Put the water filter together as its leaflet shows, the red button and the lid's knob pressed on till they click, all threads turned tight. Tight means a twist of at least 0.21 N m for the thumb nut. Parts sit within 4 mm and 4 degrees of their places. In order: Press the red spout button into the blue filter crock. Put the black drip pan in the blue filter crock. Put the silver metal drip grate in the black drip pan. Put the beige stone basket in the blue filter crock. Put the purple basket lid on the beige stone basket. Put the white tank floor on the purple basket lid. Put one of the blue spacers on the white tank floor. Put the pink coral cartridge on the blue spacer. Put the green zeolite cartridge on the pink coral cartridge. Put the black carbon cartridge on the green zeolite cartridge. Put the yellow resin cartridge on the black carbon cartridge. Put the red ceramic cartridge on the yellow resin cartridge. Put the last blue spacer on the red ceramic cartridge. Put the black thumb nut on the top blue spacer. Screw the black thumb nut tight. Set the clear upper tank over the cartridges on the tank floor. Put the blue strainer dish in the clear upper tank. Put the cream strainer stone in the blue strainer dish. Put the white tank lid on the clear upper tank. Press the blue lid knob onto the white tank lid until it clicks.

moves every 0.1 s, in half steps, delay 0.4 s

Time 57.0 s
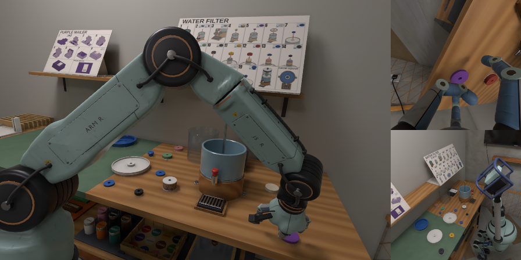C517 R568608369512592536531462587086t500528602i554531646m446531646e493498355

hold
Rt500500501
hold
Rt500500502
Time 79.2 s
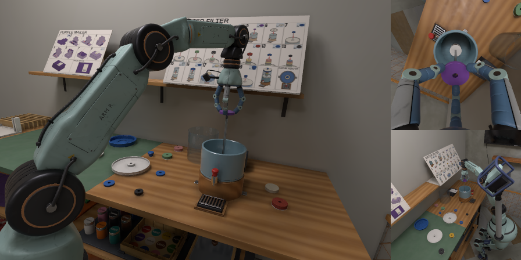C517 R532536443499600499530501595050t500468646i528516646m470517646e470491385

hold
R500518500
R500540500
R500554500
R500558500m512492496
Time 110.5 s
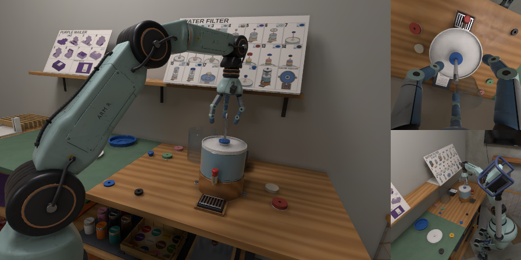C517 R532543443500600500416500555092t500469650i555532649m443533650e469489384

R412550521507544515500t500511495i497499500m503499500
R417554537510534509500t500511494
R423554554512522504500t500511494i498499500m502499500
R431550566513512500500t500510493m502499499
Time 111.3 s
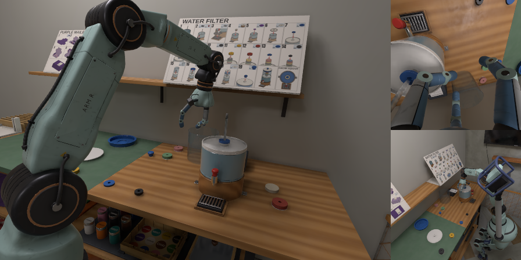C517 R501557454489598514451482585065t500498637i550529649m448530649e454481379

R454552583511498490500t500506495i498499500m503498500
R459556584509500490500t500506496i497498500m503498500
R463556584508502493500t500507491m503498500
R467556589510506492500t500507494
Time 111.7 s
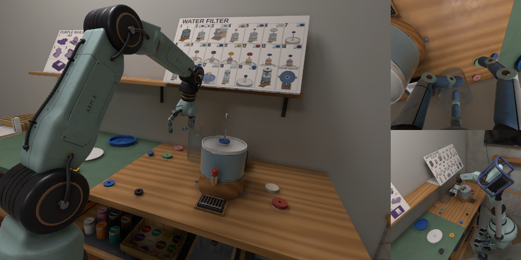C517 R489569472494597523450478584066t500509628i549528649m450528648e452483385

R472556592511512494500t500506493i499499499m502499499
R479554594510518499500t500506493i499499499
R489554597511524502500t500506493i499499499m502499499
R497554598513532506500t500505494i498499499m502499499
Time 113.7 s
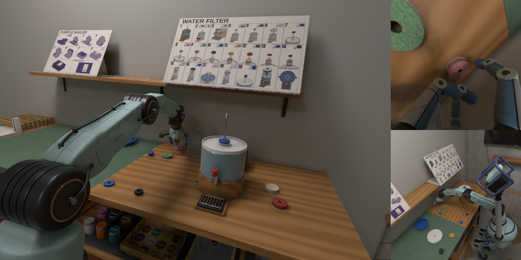C517 R481610536505590543512456589068t500528603i542524646m458524646e455536427

R498532501
R498526501t500500499
R499516498
Rt500500501
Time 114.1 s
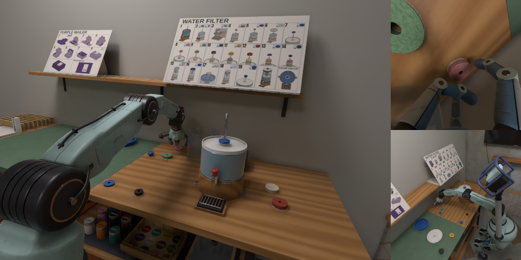C517 R481613536505590543512457589068t500528602i542524646m458524646e455538427

R500500500t500500501
hold
hold
Rt500500499
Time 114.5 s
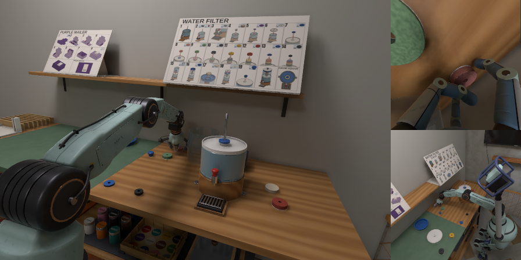C517 R481617536505590543512456589068t500528602i542524646m458524646e455539427

Ri495497500m505497500
hold
Ri495497500m505498500
Rt500500501i495498500m505498500
Ri495498500m504498500
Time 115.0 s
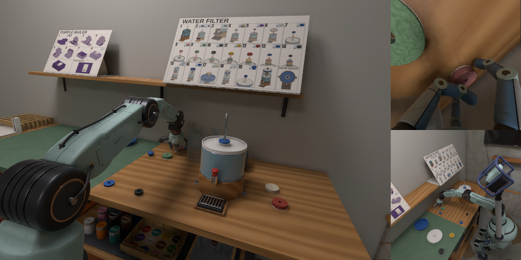C517 R481617536505590543512456589067t500528602i542524646m459524646e455539428

Ri495498500m504497500
Rt500500499i496497500m504497500
Ri496497500
Rm504498500
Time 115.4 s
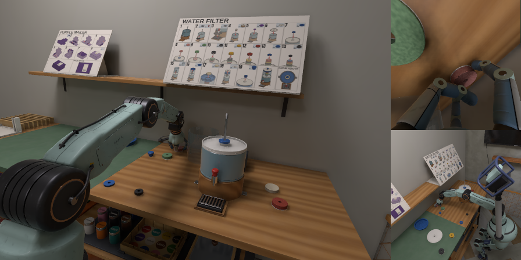C517 R481617536505590543512456589057t500528603i535520647m465521646e455539428

Rt500500501i495498500m505499501
Ri494499500m505500500
Rm506500500
Ri492499499m508499499
R499488496
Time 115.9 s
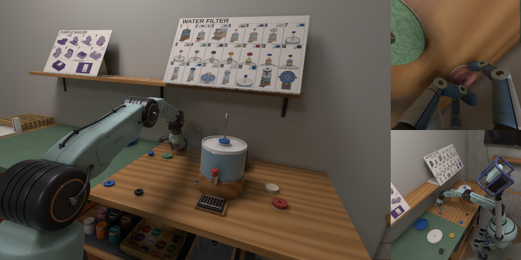C517 R481617536505590543512456589054t500528602i533518647m466519647e455539428

R495462491499498498500
R490438476501496497500
R481428451501492496500
R477426432499490496500
R480428422499490496500
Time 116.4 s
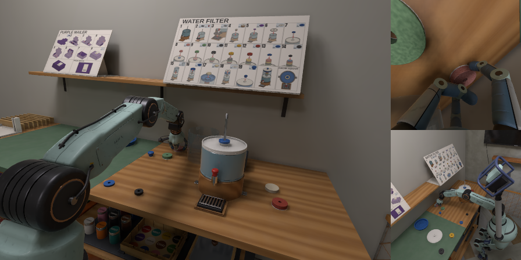C517 R481615535505590543511456589054t500528603i533518647m466519648e454535426

R490434421499492496500
R502434419497494499500
R517434420496496501500
R532434421
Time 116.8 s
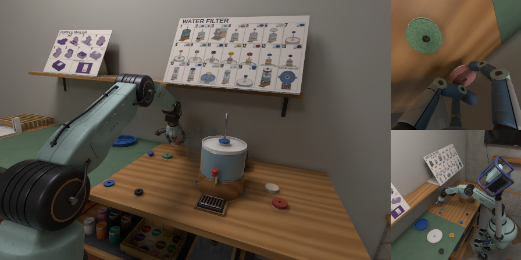C517 R477599524506589544505455589054t500528603i533518647m466519648e451511415

R541438427
R548440429497502503500
R555440431
R559440431498502501500
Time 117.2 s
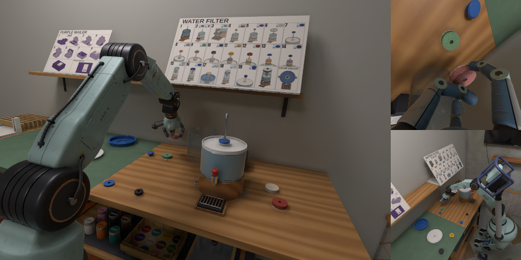C517 R478585506505590544501456590054t500528603i533518647m466519648e450493400

R560442433
R562444435
R563444436
R562444439500500500500
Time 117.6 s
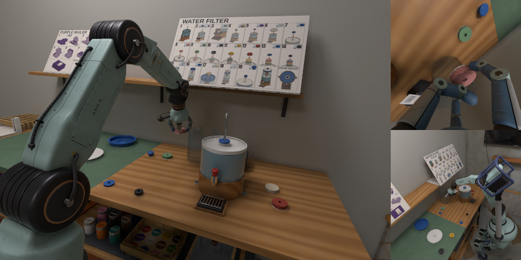C517 R489572490504590544502456590054t500528603i533518647m466519648e451485388

R564442438
R565440438
R564440440500500500500
R562440441501500502500
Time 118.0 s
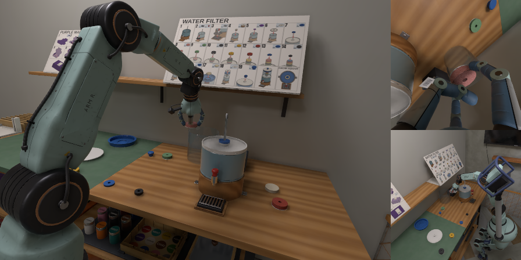C517 R502559475505590543502456590054t500528603i533518647m466519648e452480379

R560442441
R562444441499500503500
R555456443499500504500
R538476451
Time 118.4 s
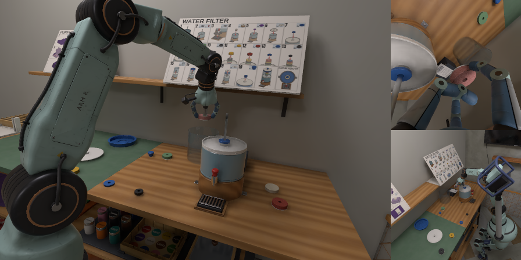C517 R516546461504590544502456590054t500528603i533518647m466519648e453478373

R524488464
R509496484500502500500
hold
hold
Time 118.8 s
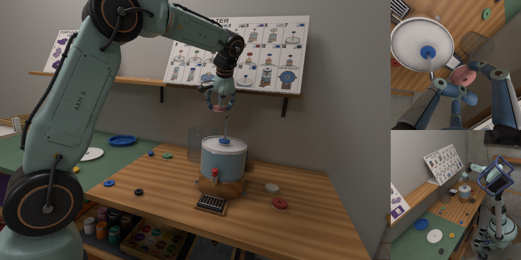C517 R529535449502590544503456590054t500528603i533518647m466519648e457478371

hold
hold
R503500484
R509502470498500501500
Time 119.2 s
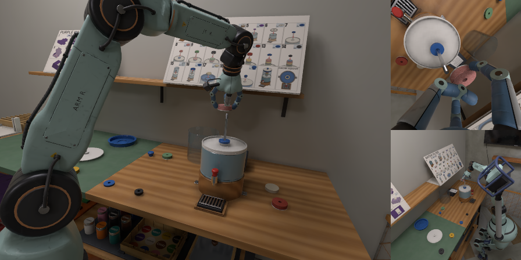C517 R531535445502590544504456590054t500528603i533518647m466519648e457478370

R509506465
R507512470
R502514482
R501514496
R500510500
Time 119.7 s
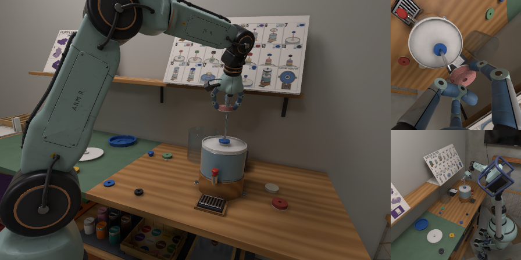C517 R532535441502590543504456590054t500528603i533518647m466519648e456477368

Ri496497499
hold
Ri495499499m506499499
Rt500500499
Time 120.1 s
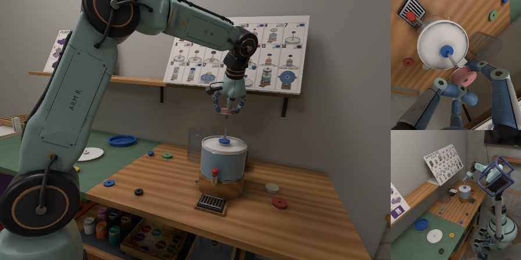C517 R532538438502590544504456590054t500528603i533519647m466520648e456477368

Rm505498499
R500504500501500502500
R500522500506500500500
R500542500513500500500
R499554498513500500500
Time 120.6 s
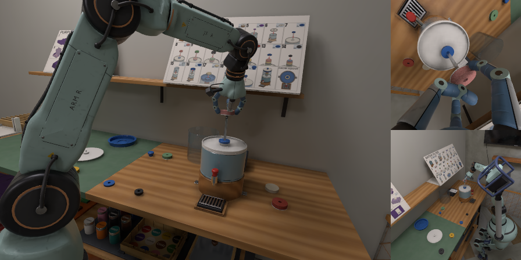C517 R532538438502590543504457590054t500528602i534517647m467519648e456477368

R501564497510500499500
R500570500
R500570500
R499556498
